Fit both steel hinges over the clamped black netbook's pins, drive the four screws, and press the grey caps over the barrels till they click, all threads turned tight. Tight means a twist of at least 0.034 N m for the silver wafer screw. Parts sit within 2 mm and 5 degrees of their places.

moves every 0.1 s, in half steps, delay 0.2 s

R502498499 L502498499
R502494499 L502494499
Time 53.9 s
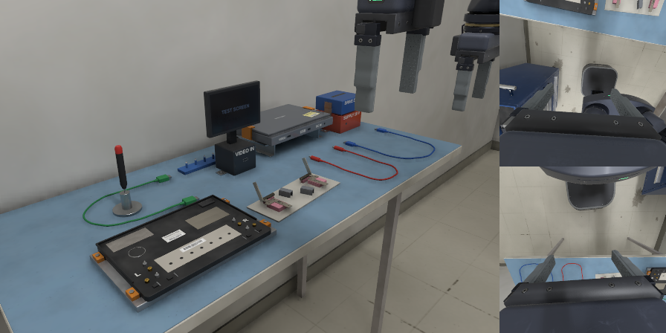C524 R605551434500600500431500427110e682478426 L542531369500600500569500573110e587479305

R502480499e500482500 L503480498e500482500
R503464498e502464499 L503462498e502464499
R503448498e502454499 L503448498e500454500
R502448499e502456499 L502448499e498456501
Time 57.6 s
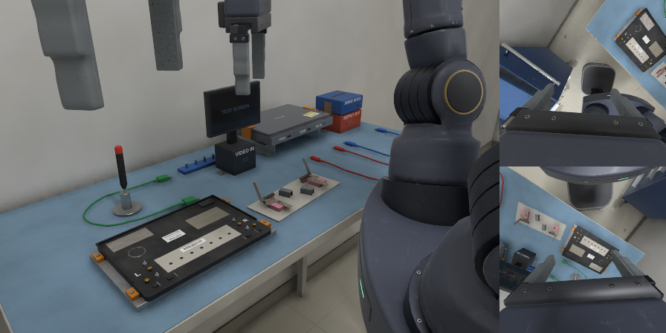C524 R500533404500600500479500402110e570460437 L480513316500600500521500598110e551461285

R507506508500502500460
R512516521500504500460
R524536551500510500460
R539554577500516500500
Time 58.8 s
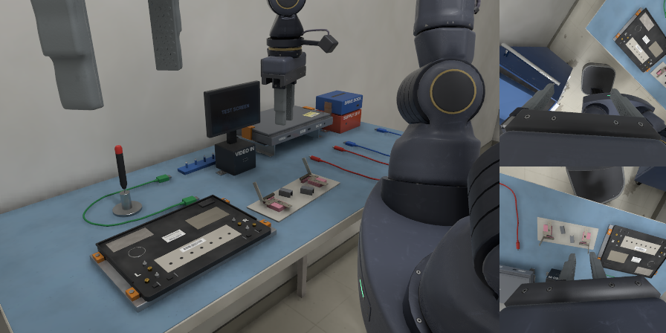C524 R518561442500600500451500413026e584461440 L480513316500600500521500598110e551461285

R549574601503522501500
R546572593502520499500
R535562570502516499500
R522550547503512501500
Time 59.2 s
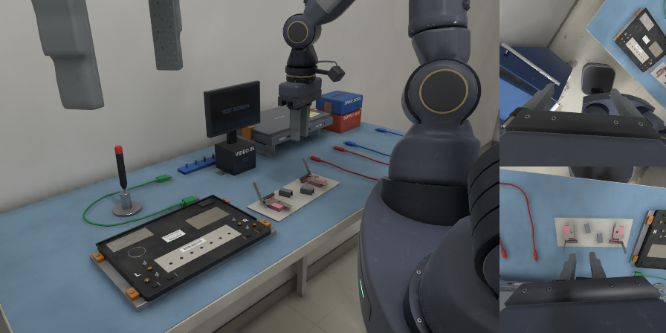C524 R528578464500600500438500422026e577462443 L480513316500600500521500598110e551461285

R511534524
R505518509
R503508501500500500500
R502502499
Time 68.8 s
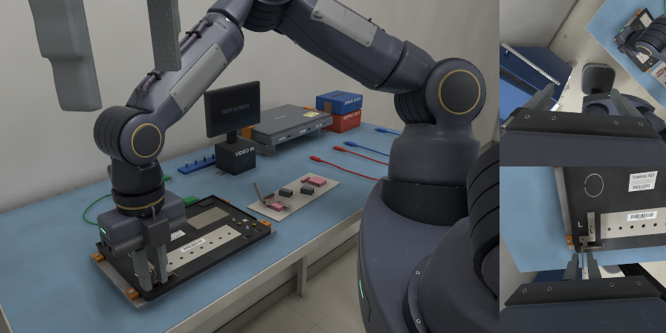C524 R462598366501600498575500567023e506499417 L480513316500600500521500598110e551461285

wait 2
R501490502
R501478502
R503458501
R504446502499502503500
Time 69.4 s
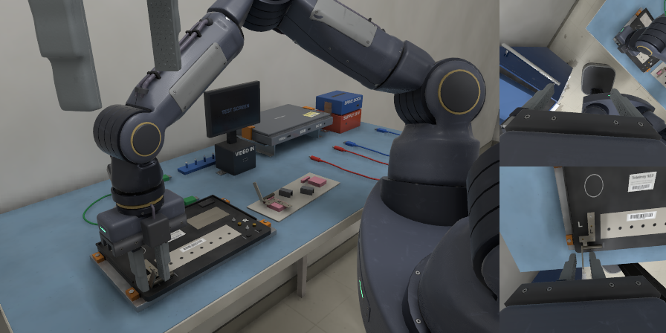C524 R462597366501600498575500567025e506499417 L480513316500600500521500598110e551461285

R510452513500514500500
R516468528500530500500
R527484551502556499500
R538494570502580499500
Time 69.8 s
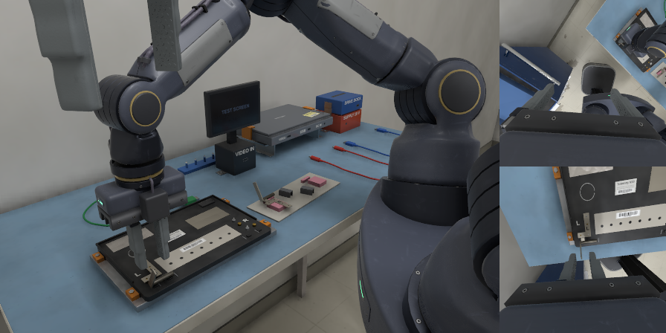C524 R463588367501600498579500561025e509493419 L480513316500600500521500598110e551461285

R545498578502592499500
R546500584500598500500
R546500584500598500500
R547500586501598497500
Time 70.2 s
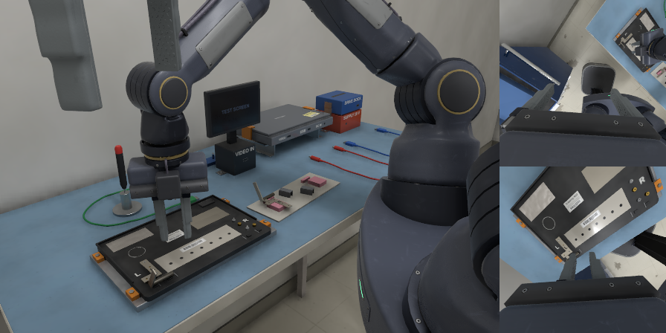C524 R470587382500600499600500508025e517484425 L480513316500600500521500598110e551461285

R548498583501598497500
R546498584502600499500
R546498584502600499500
R546500584502598499500
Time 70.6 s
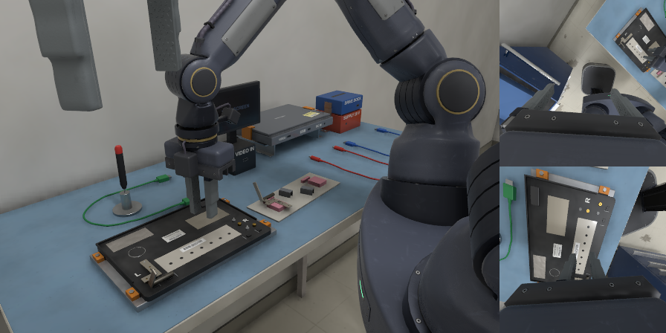C524 R479587400500600499580499441025e527476430 L480513316500600500521500598110e551461285

R546500584500596500500
R548498583500598500500
R547498582500596500500
R545498583502596499500
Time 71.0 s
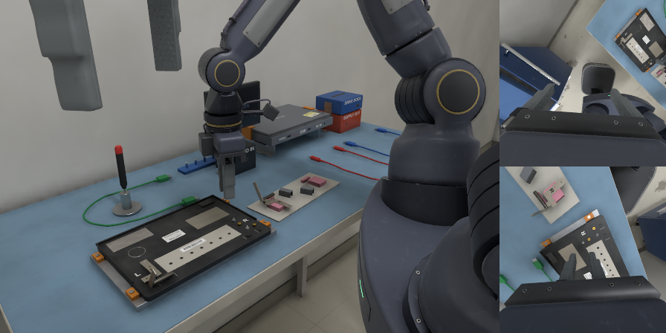C524 R488587417499600499522499402025e537470433 L480513316500600500521500598110e551461285

R544500581502594499500
R541502571500584500500
R532508556500566500500
R522514538500544500500
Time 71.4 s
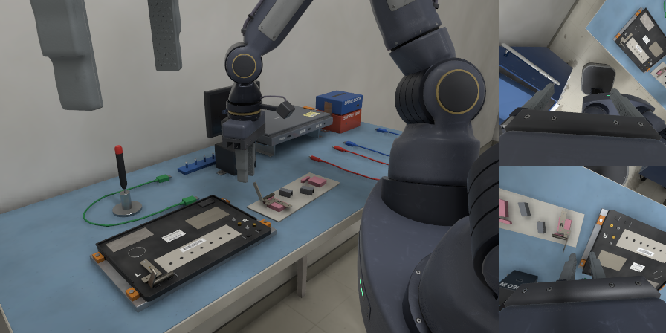C524 R497587434499600500454500411025e545467435 L480513316500600500521500598110e551461285

R510516517500522500500
R506514506
hold
hold
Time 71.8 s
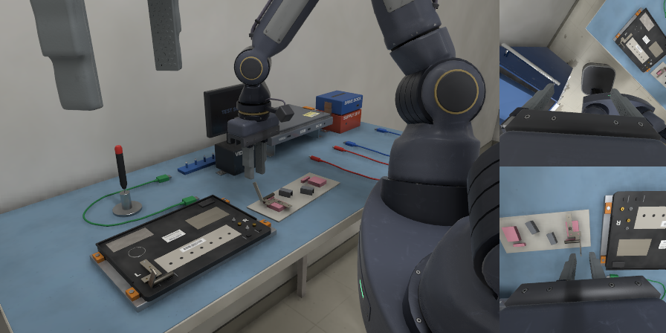C524 R501590441499600499431499428025e546467437 L480513316500600500521500598110e551461285

hold
hold
hold
R501500497
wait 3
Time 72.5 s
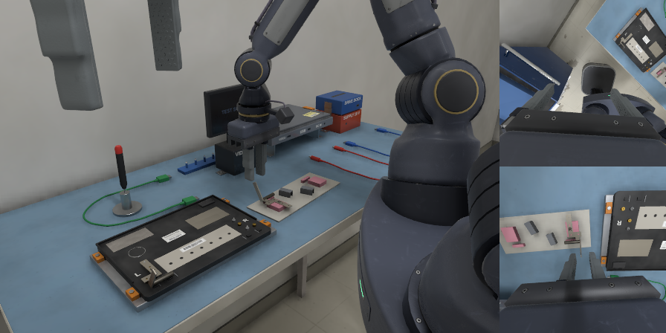C524 R501590441499600500431499427025e545467437 L480513316500600500521500598110e551461285

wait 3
R503504501
R505512501500502500500
R505522501
R503528501
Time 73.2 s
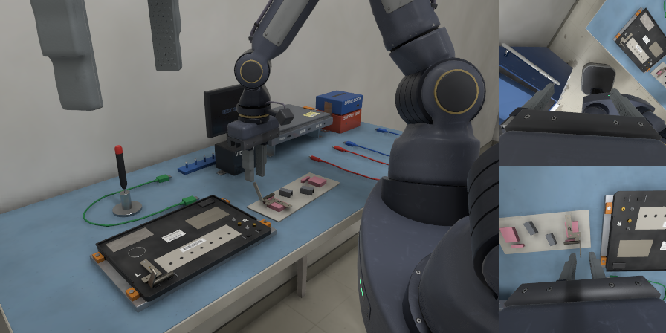C524 R501591441499600500431499427025e545467437 L480513316500600500521500598110e551461285

R502532499
R502534499
R503526501
R503516501
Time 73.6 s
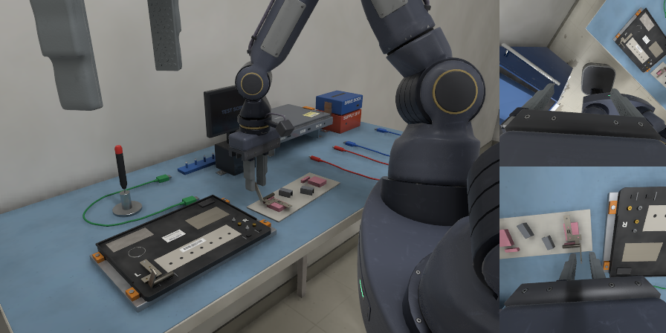C524 R501598441500600500431499428025e540470437 L480513316500600500521500598110e551461285

hold
hold
hold
R502498499500500500475
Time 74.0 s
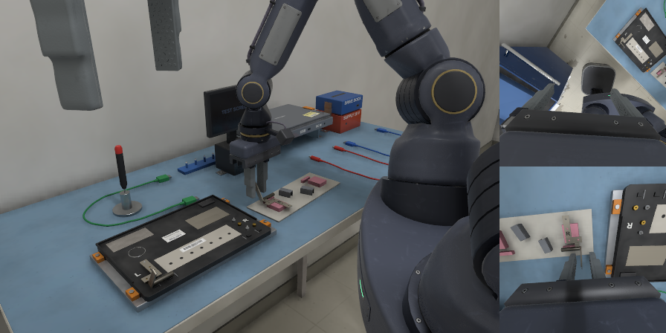C524 R502601441500600500431499428025e537472438 L480513316500600500521500598110e551461285

hold
hold
hold
hold
hold
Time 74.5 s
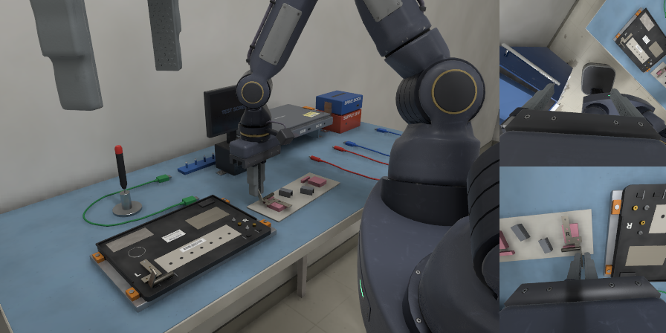C524 R502601441500600500431500428003e537472437 L480513316500600500521500598110e551461285

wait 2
R502488499
R502472499
R503444501
R502422499500498500500
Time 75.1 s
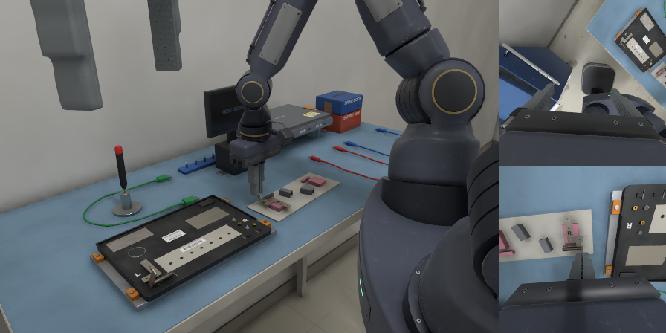C524 R502600441500600500431499428002e537471437 L480513316500600500521500598110e551461285

R498422492500490500500
R493442483502478499500
R485470465502454499500
R479488447500432500500
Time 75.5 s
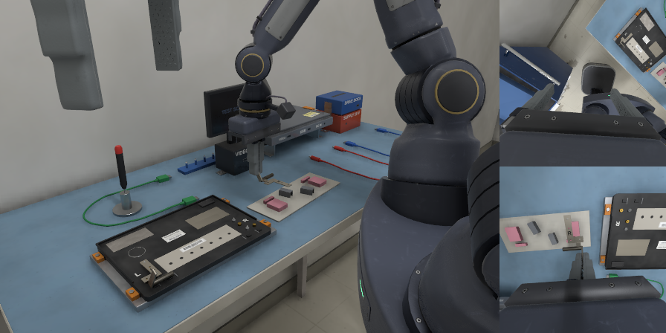C524 R501586441499600500433499426002e549465436 L480513316500600500521500598110e551461285

R483498434500416500500
R489500428500406500500
R496500429500402500500
R502500432500402500500
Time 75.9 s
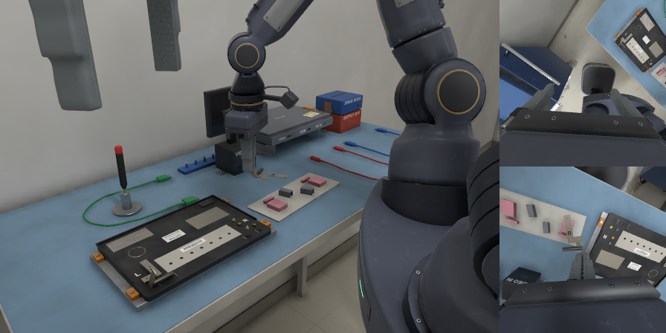C524 R498582431500600500471500404002e549465435 L480513316500600500521500598110e551461285

R508500438500404500500
R513500442500402500500
R518500451500404500500
R523500459499402498500
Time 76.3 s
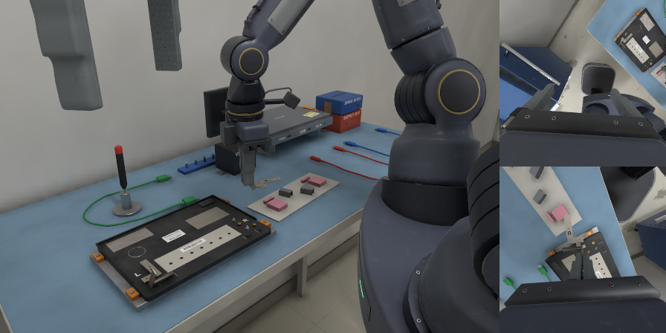C524 R497583416500600501542501409002e547466434 L480513316500600500521500598110e551461285

R525498467499404498500
R525498474500402500500
R522498483500402500500
R522500490500402500500
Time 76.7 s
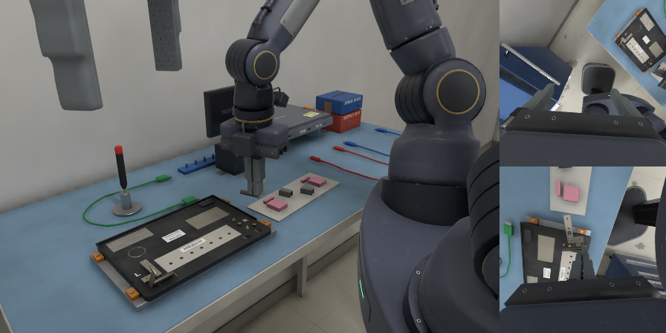C524 R502583407500600500591500458002e546466436 L480513316500600500521500598110e551461285

R518500499499406498500
R514500504499410498500
R507508508500426500500
R502520508500442500500
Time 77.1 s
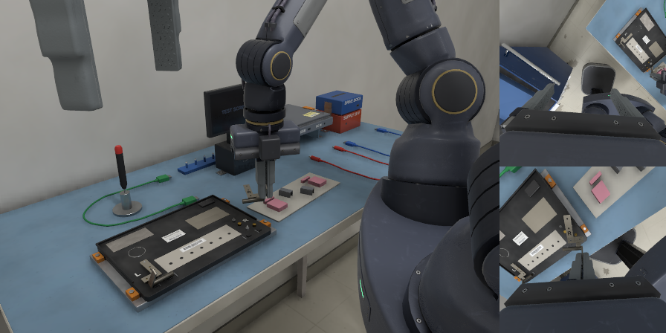C524 R506583405500600501596499527002e547467439 L480513316500600500521500598110e551461285

R502538503500464500500
R501552502500484500500
R503546501
R503526501
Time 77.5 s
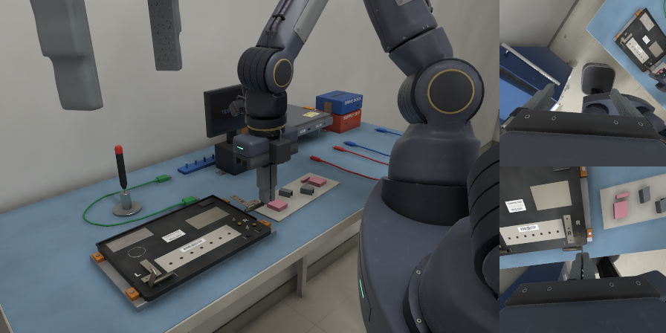C524 R506587406501600501576499565002e543470442 L480513316500600500521500598110e551461285

R503510501
R503502501
hold
hold
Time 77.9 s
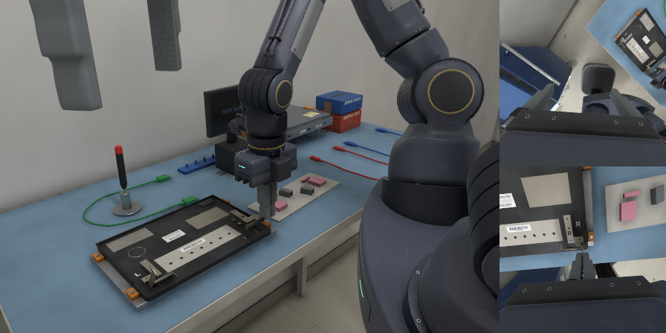C524 R506594406501600501575499567002e538473441 L480513316500600500521500598110e551461285

hold
R502498499500498500500
hold
hold
hold
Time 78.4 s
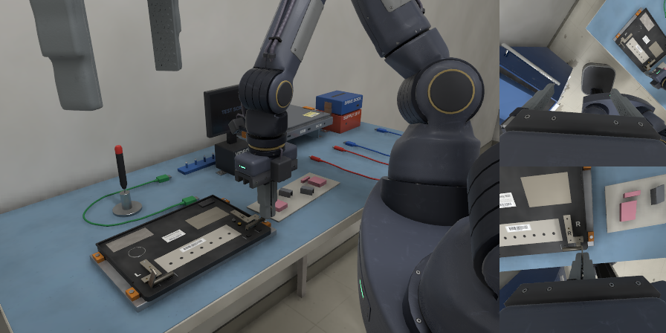C524 R506594406501600501574499567002e538473441 L480513316500600500521500598110e551461285

R500504500498500501500
R499508498497500499500
R499510498497500499500
R501510497497498499500
R502510499
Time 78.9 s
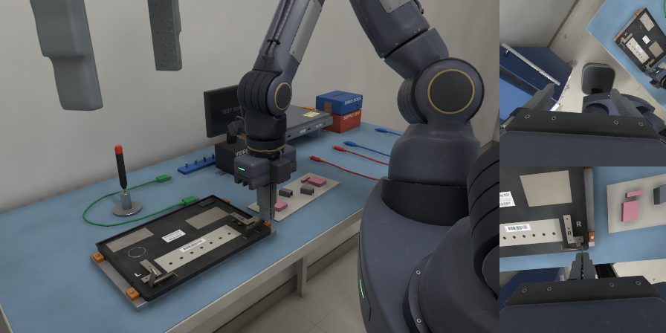C524 R506595406501600499574500567002e537474442 L480513316500600500521500598110e551461285

R502510499
hold
R502502499
hold
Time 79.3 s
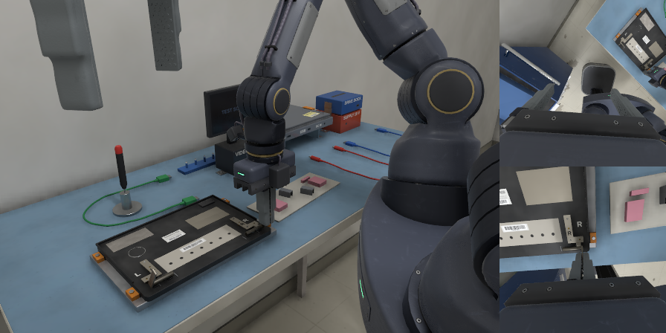C524 R506597406501600498574500568002e535475442 L480513316500600500521500598110e551461285

hold
R500502500500500500523
hold
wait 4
R504498500
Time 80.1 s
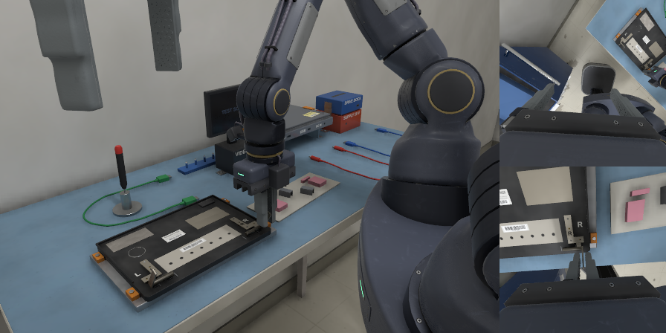C524 R506598406501600499574500568017e534475441 L480513316500600500521500598110e551461285

hold
hold
hold
R503490501
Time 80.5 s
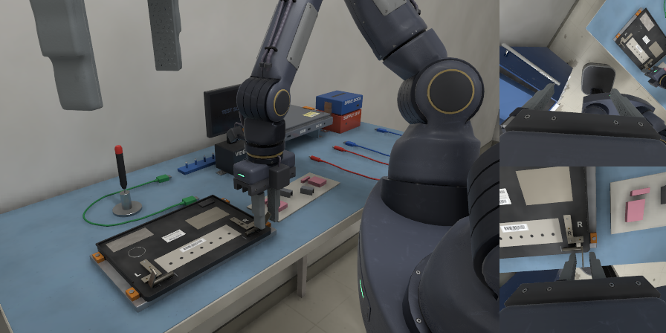C524 R506598406501600499574500568025e534475441 L480513316500600500521500598110e551461285

R503478501500500500491
R503458501
R499444503
R487448514500504500500
R471464530500506500500
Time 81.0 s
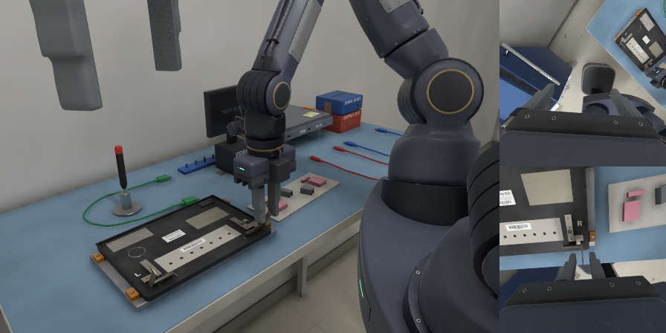C524 R506593406501600499574500568024e538473442 L480513316500600500521500598110e551461285

R445482557500512500500
R423494579500518500500
R409500594500520500500
R404500599501520502500
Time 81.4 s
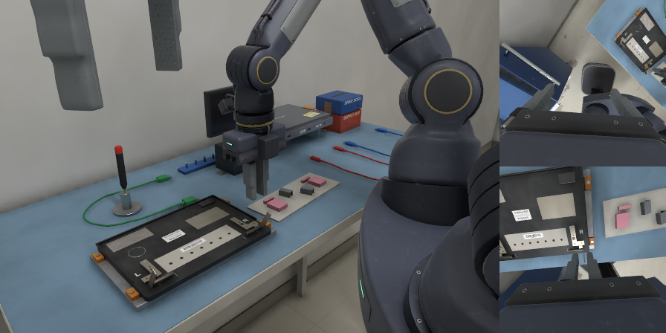C524 R499585412501600499577500564016e544472446 L480513316500600500521500598110e551461285

R404498601503522501500
R402498602503522501500
R402498602501522502500
R403498600502522503500
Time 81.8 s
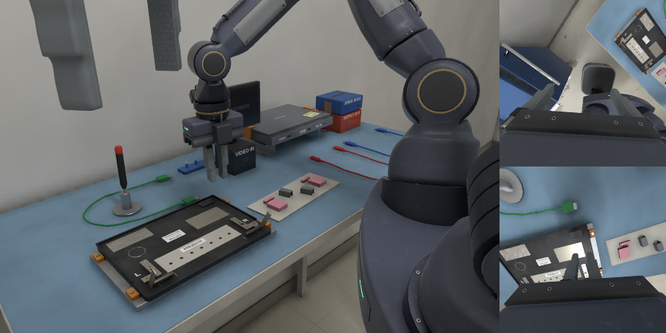C524 R479585432501600499586500552016e538479452 L480513316500600500521500598110e551461285

R402498602502522503500
R406502605501522502500
R424508608501520502500
R449516612503518501500
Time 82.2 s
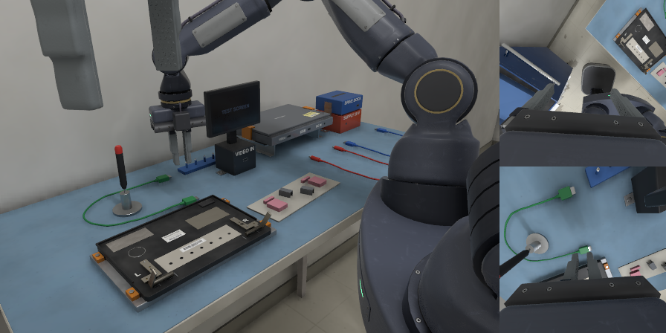C524 R458585454500600499593500538016e528490456 L480513316500600500521500598110e551461285

R489526605504514502500
R522536595502510503500
R543534572
R546528552
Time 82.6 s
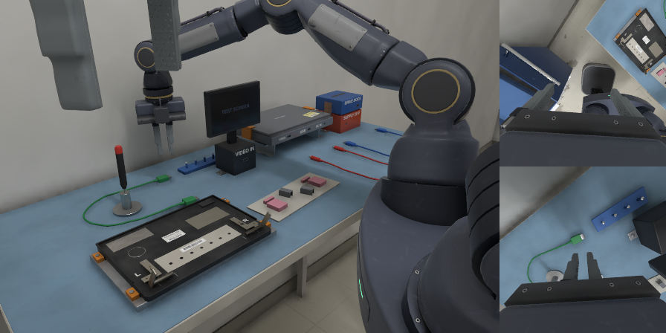C524 R447589476500600500597500525016e520505460 L480513316500600500521500598110e551461285

R532516528
R520508514
R509504504
R504500500
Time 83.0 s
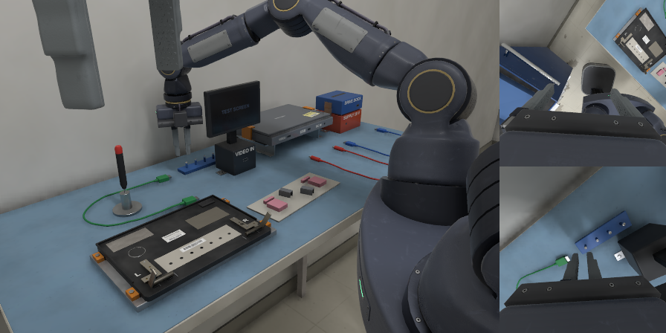C524 R455595488499600500597501523016e525506467 L480513316500600500521500598110e551461285

hold
hold
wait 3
R502504499
R502510499
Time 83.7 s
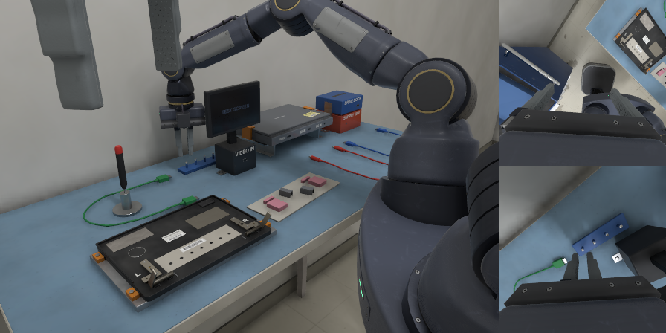C524 R456596489499600500597501523016e525506467 L480513316500600500521500598110e551461285

R502518499
R502522496
R502520496
R502514499
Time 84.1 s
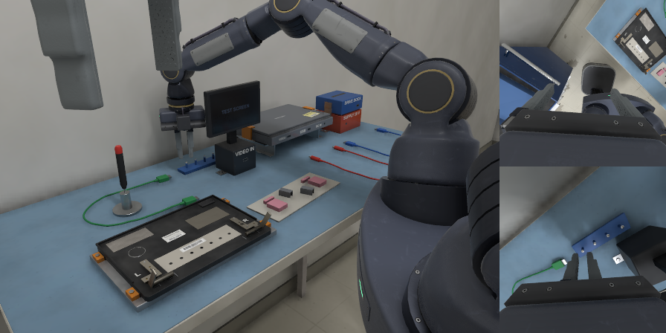C524 R456598489499600500597501523016e525507467 L480513316500600500521500598110e551461285

hold
R502504499
hold
R502500499500500500484
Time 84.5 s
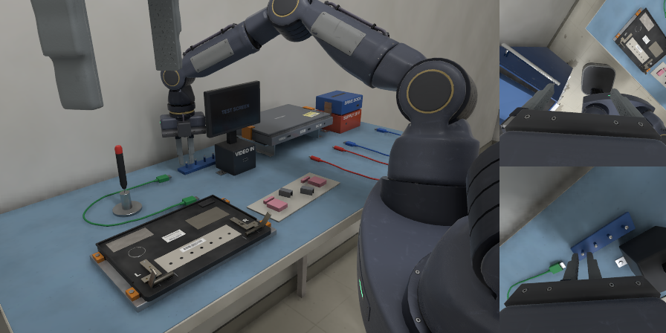C524 R456602489499600500597501523016e524509468 L480513316500600500521500598110e551461285

hold
hold
hold
hold
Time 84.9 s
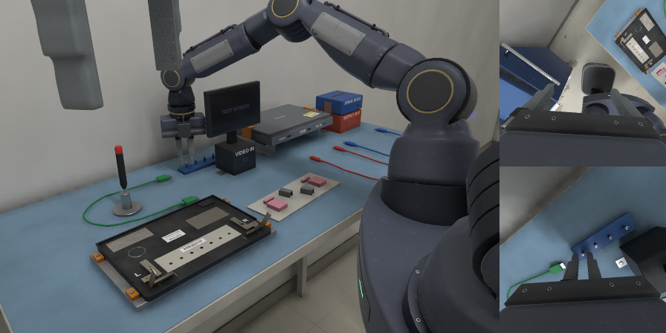C524 R456602489499600500597501523009e524509468 L480513316500600500521500598110e551461285

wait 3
R502488499
R502472499
R501446497
R500424496
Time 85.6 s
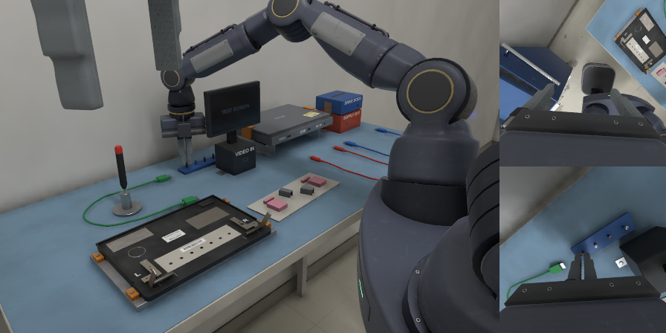C524 R456601489499600500597501523005e524509467 L480513316500600500521500598110e551461285

R487428485
R470448471
R445474453
R427490436
